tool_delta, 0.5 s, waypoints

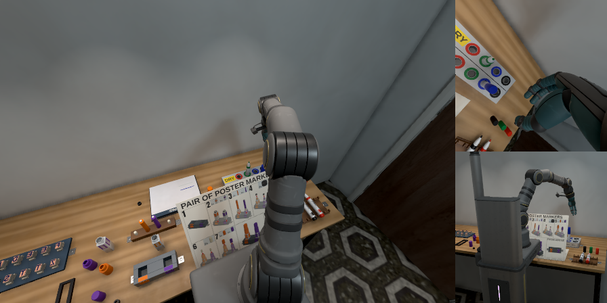R 188 508 559, 39 85 -36, -12 43 89, 32, tips 13 17 104, 21 62 106, 5 62 105. Base. Camera 762, 0 69 72, 100 0 0

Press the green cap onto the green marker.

R414521692452531487501t500500500i500500500m500500500 B500500500
